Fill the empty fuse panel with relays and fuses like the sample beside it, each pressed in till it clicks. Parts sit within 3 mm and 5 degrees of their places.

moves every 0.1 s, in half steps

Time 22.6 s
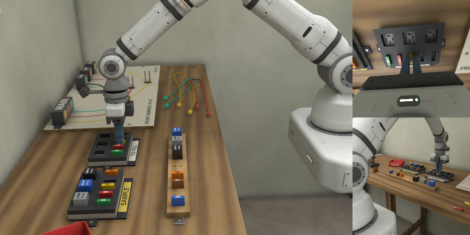C524 R456632500499600500500500600008e533519502

R502496500
hold
hold
R502496500500500498514
R502498500
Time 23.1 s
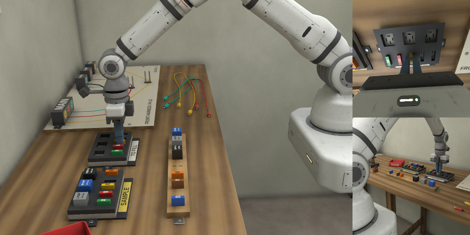C524 R456632500499600500500500600008e533519502

hold
hold
hold
R500498500
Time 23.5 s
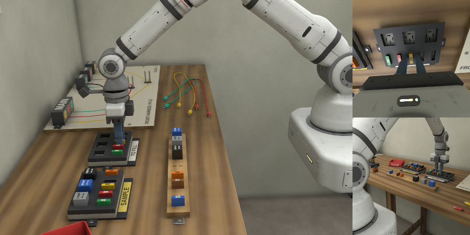C524 R456632500500600500500500600022e533519502

R500488500
R502478498
R516472484
R531472467
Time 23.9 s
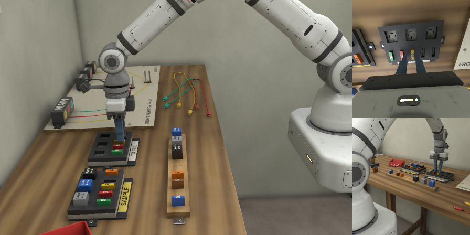C524 R458628497500600500500500600022e535517501

R549478447
R560486434
R566494426
R566498424
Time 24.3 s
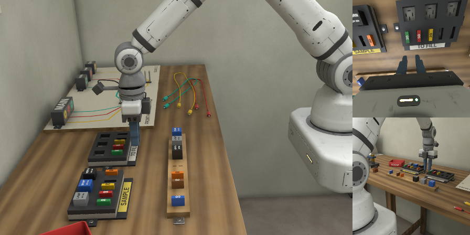C524 R471625484500600500500500600022e543509495

R566500424
R568500424
R568500426
R566502426
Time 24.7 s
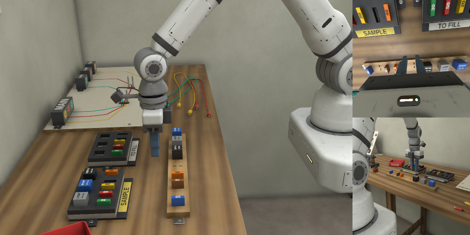C524 R485625468500600500500500600022e551504488

R564508428
R558514434
R543522451
R527528467
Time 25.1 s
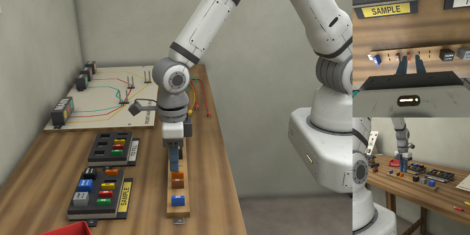C524 R496629456500600500500500600022e556502481

R514528486
R506520496
R500512500
R500506500
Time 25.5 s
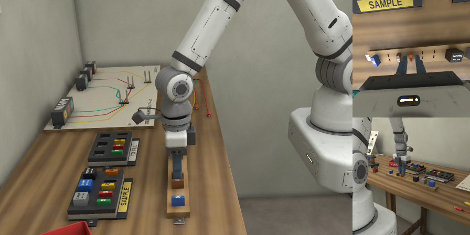C524 R497633455500600500500500600022e554504479

hold
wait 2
R500500500500498500478
hold
hold
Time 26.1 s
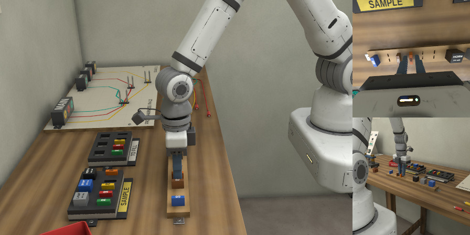C524 R497633455500600500499500600016e554504479

R500498500
hold
hold
R500492500
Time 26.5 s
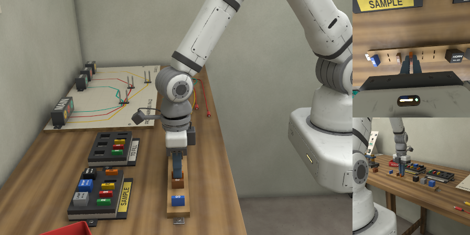C524 R497633455500600500499500600008e554504479

R500480500
R496466508
R489454520
R473456541
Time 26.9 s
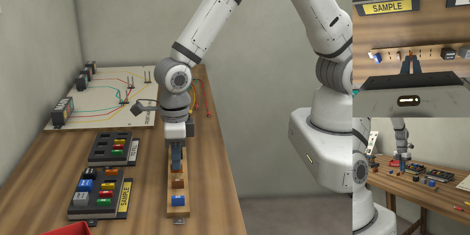C524 R496626457500600500499500600008e557501482

R456466565
R446480581
R442490588
R442496588
